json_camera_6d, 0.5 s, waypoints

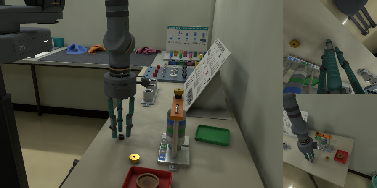R -68 125 795, -1 93 36, -94 -13 31, 36. Base. Camera 429, 1 -93 -36
{"arm": {"position": [-0.068, 0.125, 0.795], "rotation": [-0.334, 0.335, -0.881, -0.942, -0.133, 0.307], "gripper": 0.036}, "base": [0.000, 0.000, 0.000]}

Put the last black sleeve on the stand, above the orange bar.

{"arm": {"position": [-0.067, 0.138, 0.800], "rotation": [-0.332, 0.335, -0.882, -0.943, -0.133, 0.305], "gripper": 0.036}, "base": [0.000, -0.001, 0.000]}
